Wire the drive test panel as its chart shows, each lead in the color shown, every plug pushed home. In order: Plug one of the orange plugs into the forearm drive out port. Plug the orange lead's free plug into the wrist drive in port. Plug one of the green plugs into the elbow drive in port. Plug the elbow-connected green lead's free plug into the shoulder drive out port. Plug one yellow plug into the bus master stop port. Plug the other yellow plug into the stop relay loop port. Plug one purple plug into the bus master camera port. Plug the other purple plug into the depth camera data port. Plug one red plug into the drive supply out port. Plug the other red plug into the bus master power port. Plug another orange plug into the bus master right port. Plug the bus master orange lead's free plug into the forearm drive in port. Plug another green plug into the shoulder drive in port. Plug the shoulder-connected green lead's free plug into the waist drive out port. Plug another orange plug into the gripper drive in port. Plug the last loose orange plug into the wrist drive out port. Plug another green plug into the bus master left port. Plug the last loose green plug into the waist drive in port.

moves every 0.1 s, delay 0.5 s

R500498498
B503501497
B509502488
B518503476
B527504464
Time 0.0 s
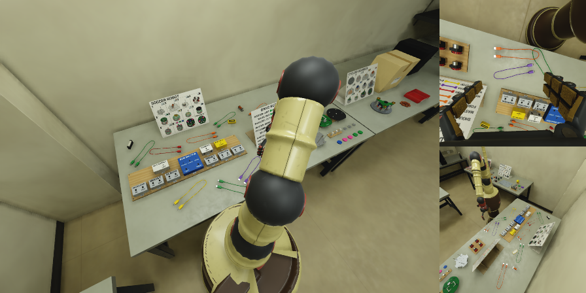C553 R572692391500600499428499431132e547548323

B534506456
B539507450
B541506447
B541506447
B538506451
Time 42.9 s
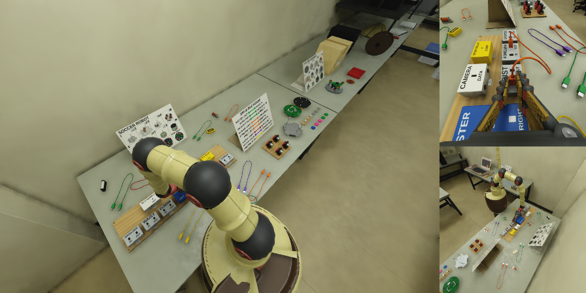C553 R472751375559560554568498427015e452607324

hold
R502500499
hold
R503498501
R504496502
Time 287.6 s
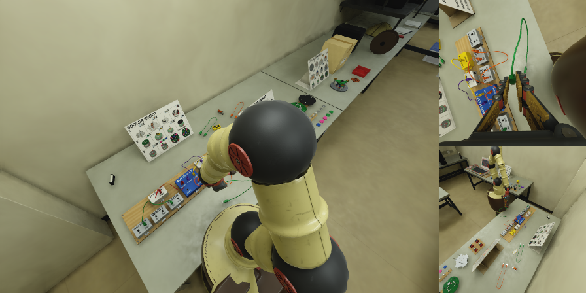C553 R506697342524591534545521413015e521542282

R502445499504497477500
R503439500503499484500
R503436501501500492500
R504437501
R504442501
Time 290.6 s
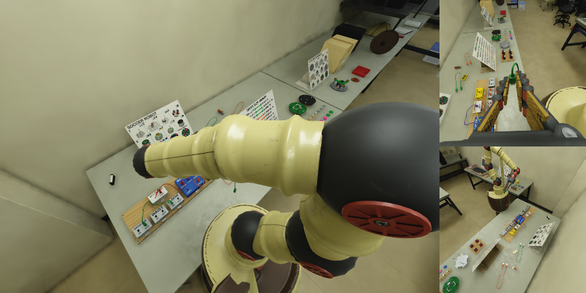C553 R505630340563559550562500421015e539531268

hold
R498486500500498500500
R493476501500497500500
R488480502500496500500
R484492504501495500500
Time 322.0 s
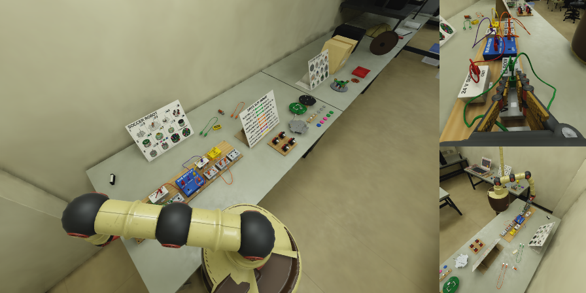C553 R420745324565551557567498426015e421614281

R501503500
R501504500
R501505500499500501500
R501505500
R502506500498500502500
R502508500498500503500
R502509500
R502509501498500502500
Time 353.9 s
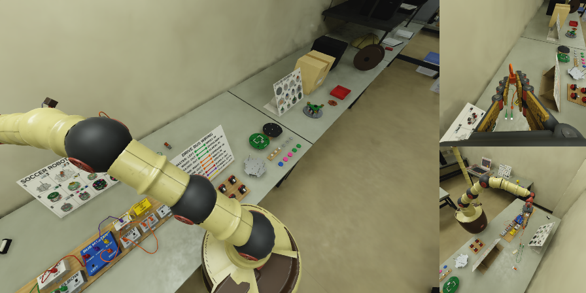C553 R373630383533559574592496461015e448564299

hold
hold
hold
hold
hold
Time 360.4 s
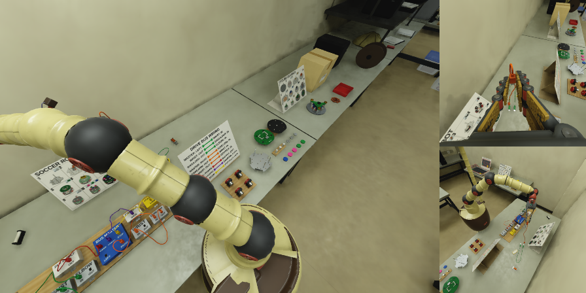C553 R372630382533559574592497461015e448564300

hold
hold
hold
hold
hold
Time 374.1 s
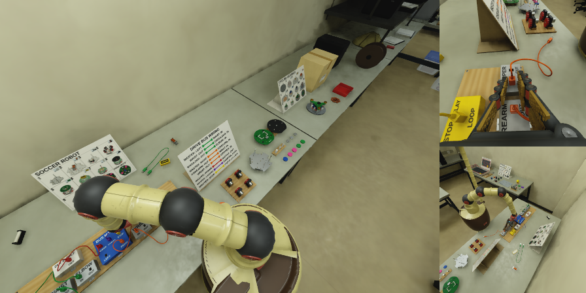C553 R429747332561560551565498424023e427608291

hold
hold
hold
hold
hold
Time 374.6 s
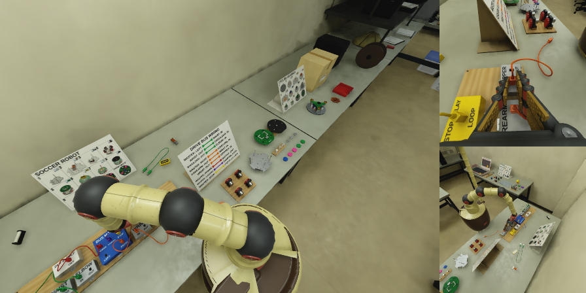C553 R429747332561560551566498425015e427608290

R501499500
R501500500499500501500
R501501500
R501502500
R501504500
R501505500
R502506500
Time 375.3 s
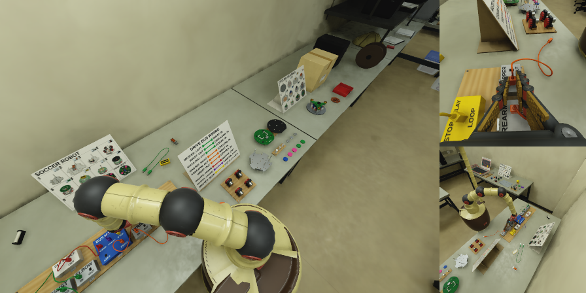C553 R429747333561561551566498425015e427608291

R502507500
R502508500
hold
hold
R502503500
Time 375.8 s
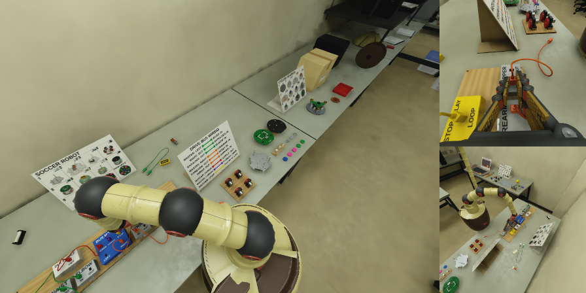C553 R428747333561560552566498424015e426609291

R503499500498500502516
hold
R502499500
hold
R502498500
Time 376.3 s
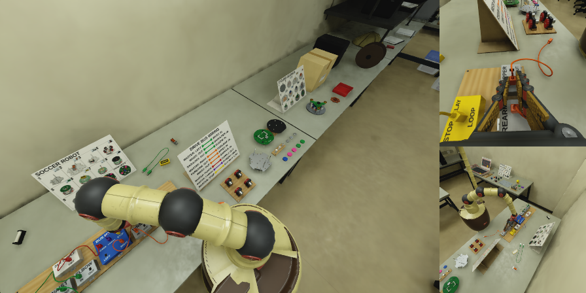C553 R428747333561560552566498425015e425609291

R502497500500500501500
R501496499
R495490494
R488480489
R483467484500500503500
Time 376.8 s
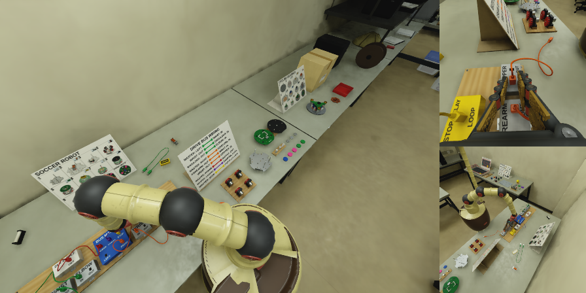C553 R429747333561561551566498425031e427608291

R484457482499501506500
R494447486499502510500
R508443493498503514500
R528450501497504518500
R544462507496505520500
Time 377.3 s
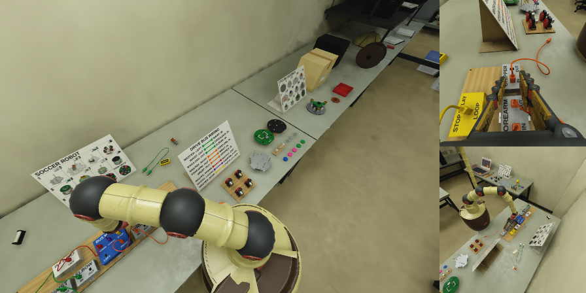C553 R425740328559562551566499425031e429601287

R553477510496506520500
R554486510495506521500
R555493510494507521500
R554496509494507521500e552471520
R548498507494507518500e546478518
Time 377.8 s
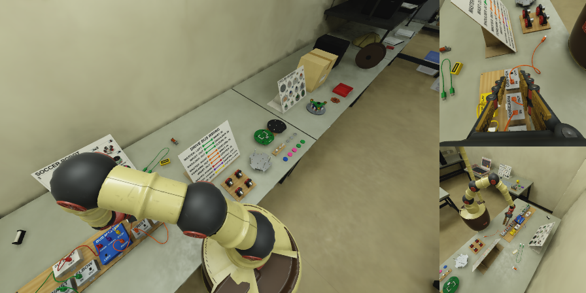C553 R432716326542578546560514421031e449567287

R541498505494506516500e544485515
R537499505494505514500
R537498506493505514500
R538498506493506514500
R538498506493506513500
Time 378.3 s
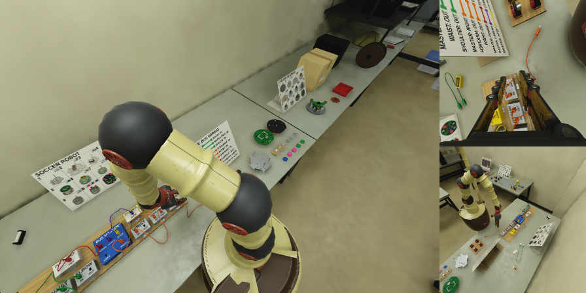C553 R458713331514593533543525413031e477548296

R536499505493505512500
R533500506494505511500
R532501506494505511500
R533502506493505510500
R534504506492505510500
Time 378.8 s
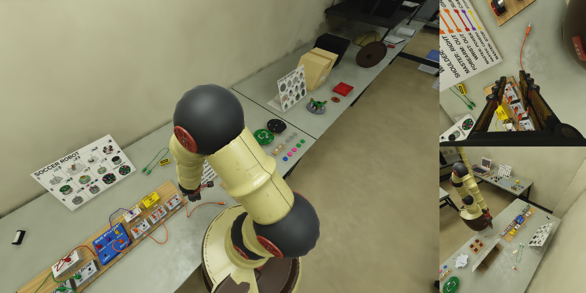C553 R478712334489597520526522406031e506545296

R534506506492505510500
R535511506492505510500
R536518506491506511500
R536524505490506511500
R530534504489505511500
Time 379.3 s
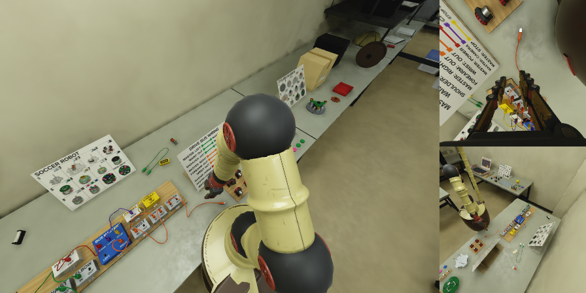C553 R494714337469595508514513402031e522548299

R522543503489505510500
R516548501490505509500
R512549500491504508500
R508545499493503506500
R505538499496502503500
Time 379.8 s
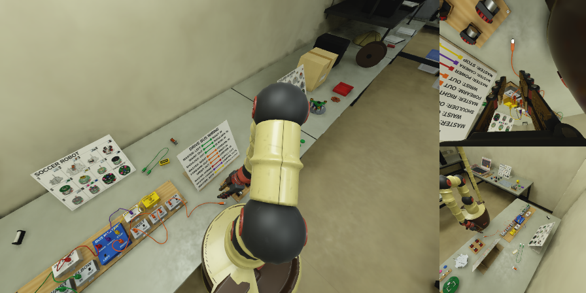C553 R510724340451587496504498400031e539561324

R503527499
R500518498500501499500
R500509499
R500503499
Re498501494
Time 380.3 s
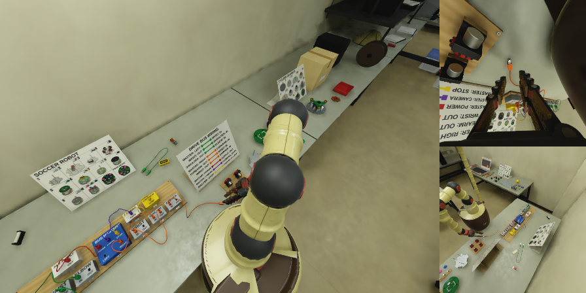C553 R515749340439578486500483401031e556591345

hold
hold
hold
hold
hold
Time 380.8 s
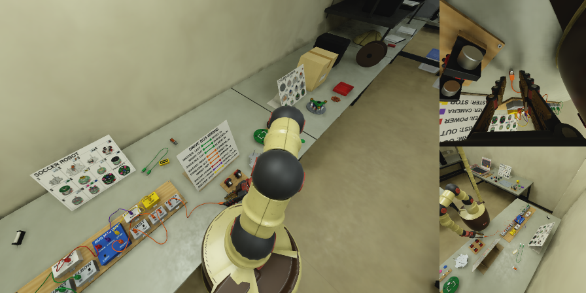C553 R515754340439578487499483402031e557596347

R499498498
hold
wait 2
R500490498501498500500
R500481499503495499500
R499479499508490498500
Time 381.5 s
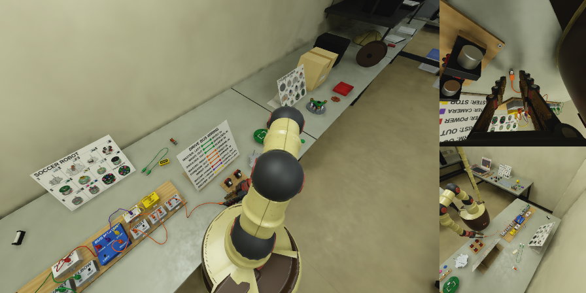C553 R515754340439578487499483402031e556595346

R498482499512485497500
R498483498514480496500
R498483499515478495500
R497484499516477495500
R497485499516477495500
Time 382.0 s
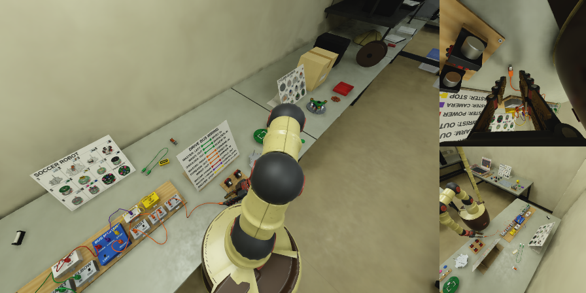C553 R515748340442581487509490401031e553589343

R498486498515476495500
R497486498514476495500
R497487499514476495500
R497487499514476494500
R497487499514476494500
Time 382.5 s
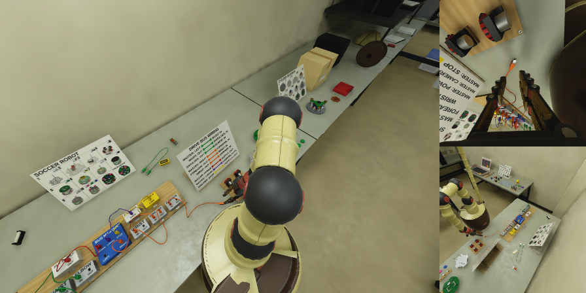C553 R514740340455589490548515413031e543576333

R497487499513476493500
R497488498513476493500
R496488499512476493500
R495488499512476492500
R495488500511476491500
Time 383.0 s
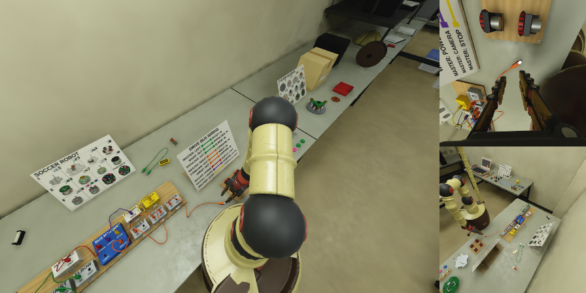C553 R513734340467594496579525444031e533568320

R495489499510476490500
R494489499510475490500
R492491499509475490500
R490493498508476489500
R489497498507476487500
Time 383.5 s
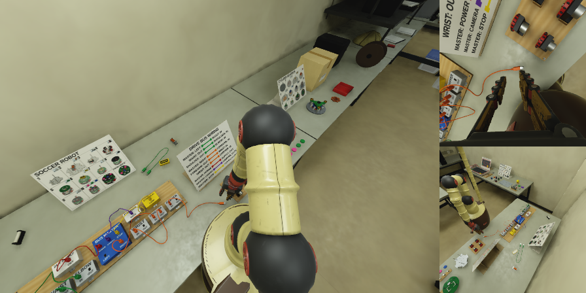C553 R511729340481598506597520489031e526561305

R489501499506476486500
R489506499504477486500
R491509499503477485500
R493511498501477484500
R494512498500478483500e446517526
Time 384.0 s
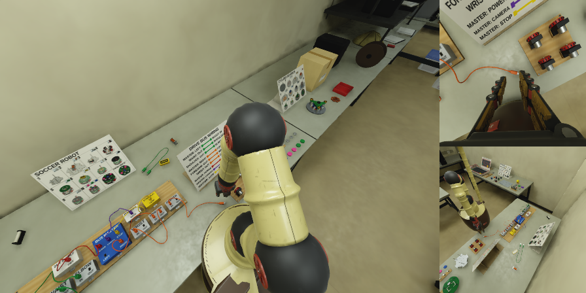C553 R506725340497599516594497535031e517556305

R495513498498480483500
R496513498496481483500
R497515498494482482500
R496515500493482482500e454527511
R497517499490483482500
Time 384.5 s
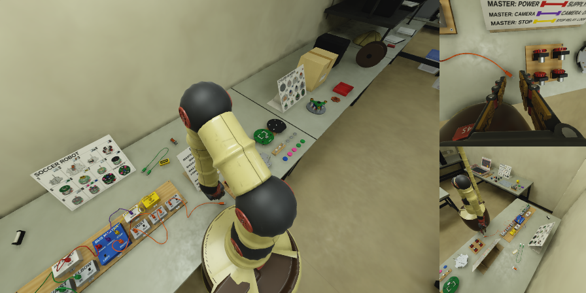C553 R501732339519595524563470571031e492561321

R498518498488483483500
R498519498487485484500
R498520499487486486500
R499520499489489489500
R500522499492493493500
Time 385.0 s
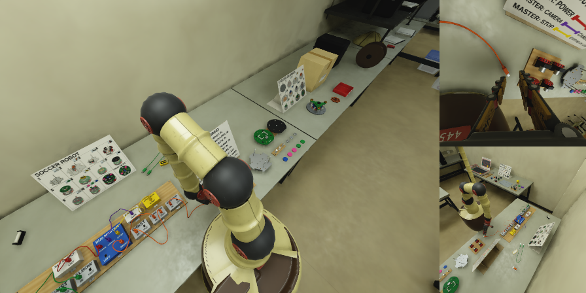C553 R500739339540589521529465589031e466573329

R501520500496497496500
R502516500
R501509500
hold
R501500500
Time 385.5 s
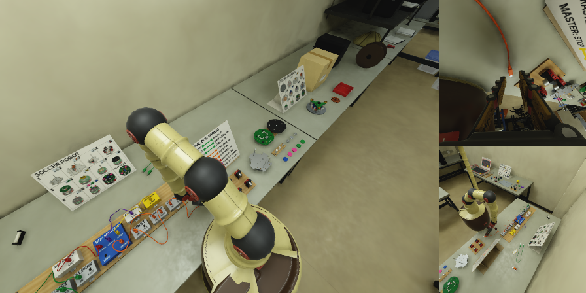C553 R499750338557581514502481598031e452590335

hold
hold
hold
hold
R502499501
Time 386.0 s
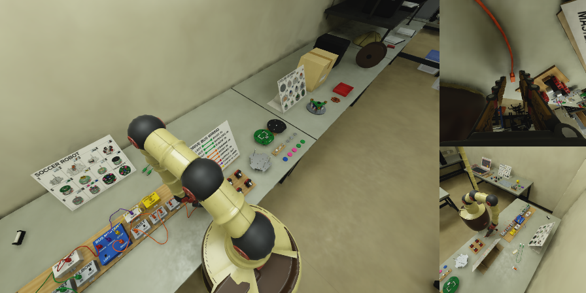C553 R499755338558580514501482598031e450596336

hold
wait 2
R502499500
R504501500
R505502500500500499500
R505503499499500498500
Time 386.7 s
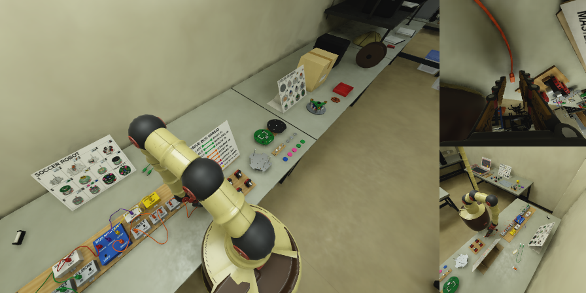C553 R499755338558581514501482598031e450596336

R505503499500500498500
R505503500500499498500
R506503500
R506504500500500499500
R506504500500500499500
R505503500500500498500
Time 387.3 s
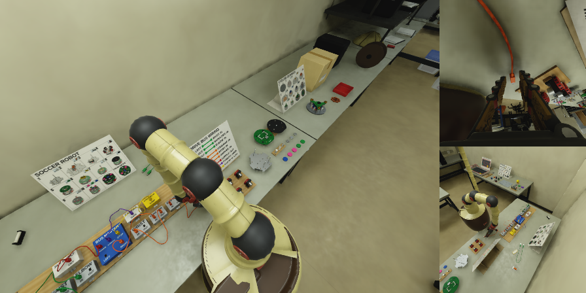C553 R500757338559579513501483599031e449598337

R505503500
R505503500
R507502500
R507501500
R507501500
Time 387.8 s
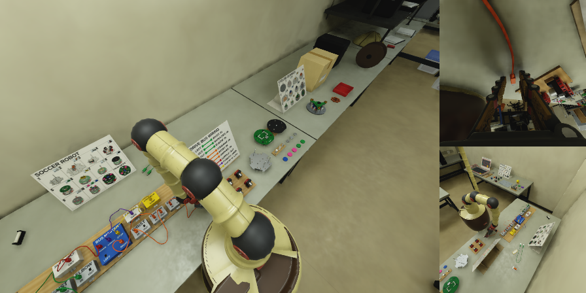C553 R502759338562578513500483599031e449602338

R500499500
hold
R500499500
hold
hold
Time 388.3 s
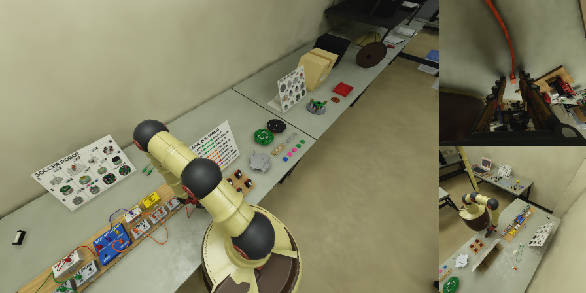C553 R504761339562577514500483598031e450604340

hold
R501499500500500500469
R501498500
hold
hold
R502499499
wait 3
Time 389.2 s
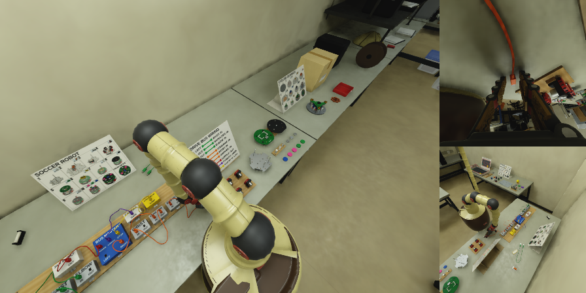C553 R504760338562577514500483599029e449604339

hold
hold
R501497500
R501493500
R502488500
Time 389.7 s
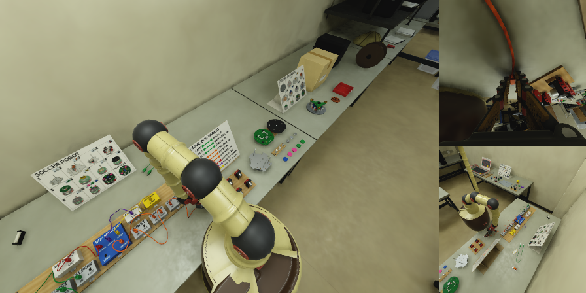C553 R504760338562577514500483599012e449604339

R502481500
R501478500
R501480500
R502487500
R502493500
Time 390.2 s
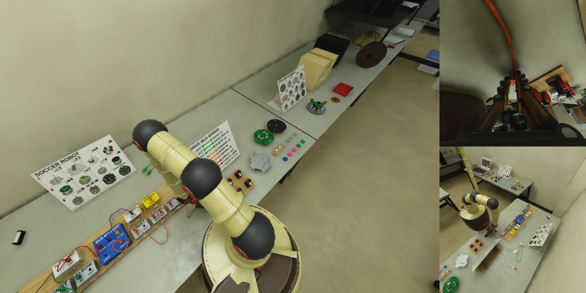C553 R504759338562577514500483599011e450601339

hold
hold
hold
R501487500501500501500
R499473499502501502500
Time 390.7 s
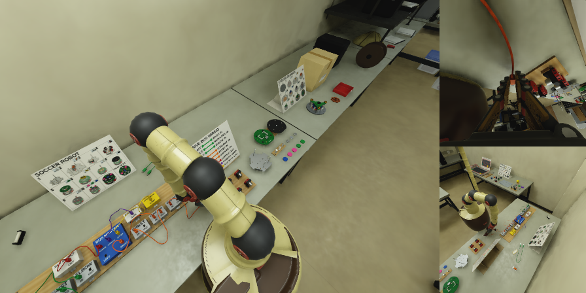C553 R504750338562577514500483599011e452593337

R495459498505501505500
R492452496508502508500
R485446494510503511500
R477447491512504513500
R466456488513505515500
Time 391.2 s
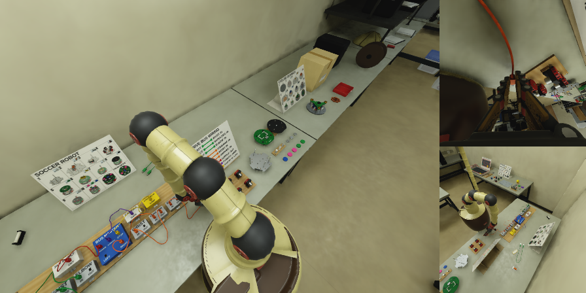C553 R504745338561578514501481598011e454587335

R457468484513505517500
R450480482513505519500
R448489481512505520500
R448495481511506521500
R449497481510506522500
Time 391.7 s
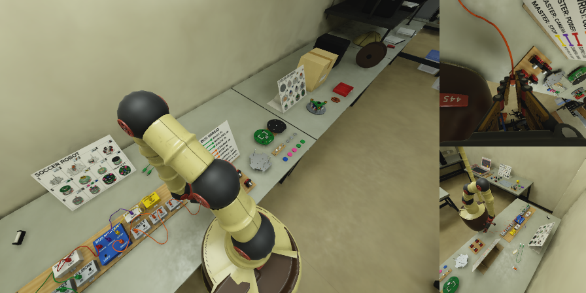C553 R492720335544585528511464593011e465557313

R449498481509506523500
R449499481509505524500
R448499481508505525500
R448499480507504525500
R448499480505504524500
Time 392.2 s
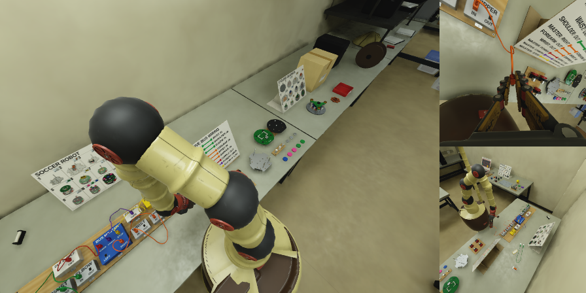C553 R468714326520588543532452582011e469550291

R447499479504504524500
R445500479503503524500
R445503479503502524500
R445510479502502523500
R448518479501502522500
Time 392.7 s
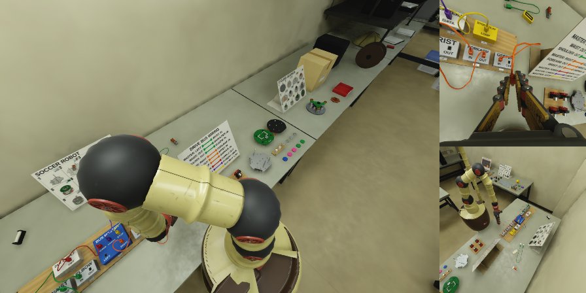C553 R441714317488582556558460571011e470556276

R460531484500501519500
R474540489500500516500
R488541495500499510500
R496535498500499506500
R501526499
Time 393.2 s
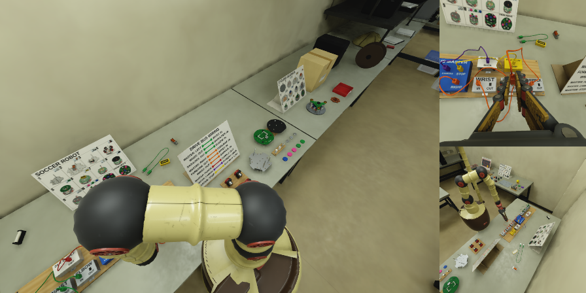C553 R410718305459566563575486564011e464571265

R502517499
R502508499
hold
hold
hold
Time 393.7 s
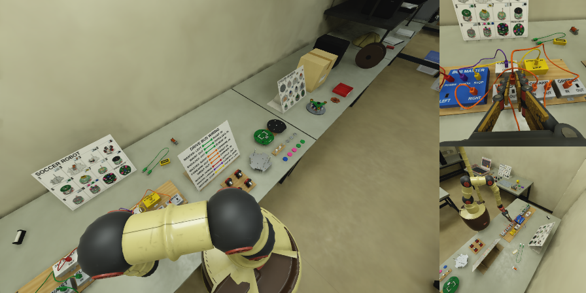C553 R402736302449559563577498564011e455593262

R502500501
R503502500
R503503499
R503504499
R504504499
R503503500
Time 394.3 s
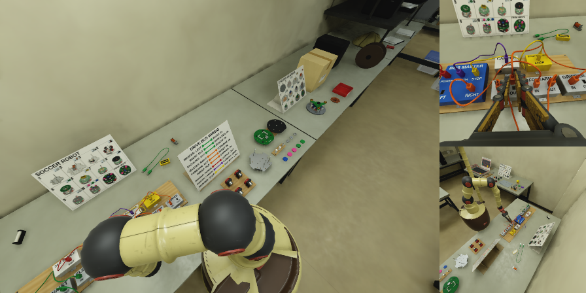C553 R402739302449559563577498564011e454596261

R502502501
R501502502
R501502501
R500501501
R500500501
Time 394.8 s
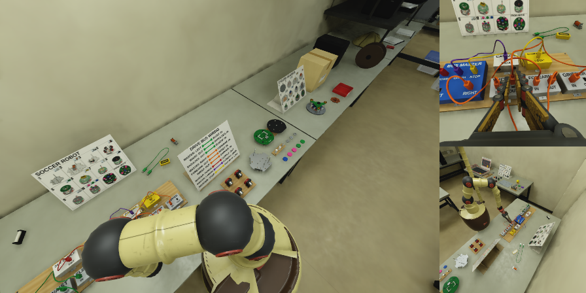C553 R403742302449559563577498564011e453598261

R501501501
R502502500
R502503499
R501503499499500499500
R501504500
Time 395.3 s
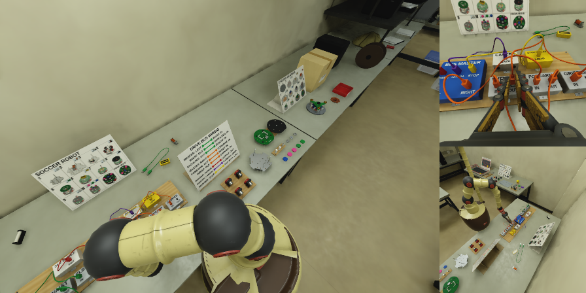C553 R403744303449559563577498564011e452600261

R501505500498500499500
R501505501498500499500
R501506501498500498500
R501507501
R502508501
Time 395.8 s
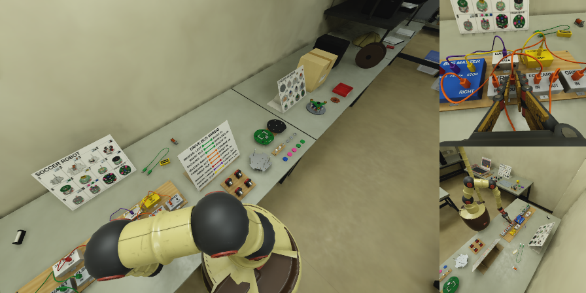C553 R403746302449559563577498564011e451601261

R502506501498500499500
Re508506503
Re508506503
hold
hold
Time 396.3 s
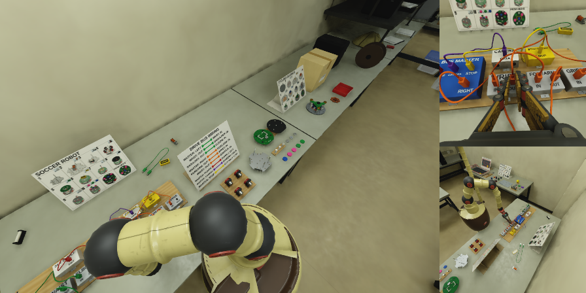C553 R402748303450560562577498564011e450602262

hold
R502502500
R502499500498499499519
hold
R502499500499500499500
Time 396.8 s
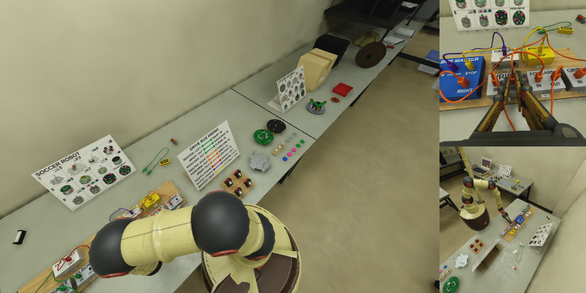C553 R401748303450560562577498564011e451603262

hold
hold
hold
hold
hold
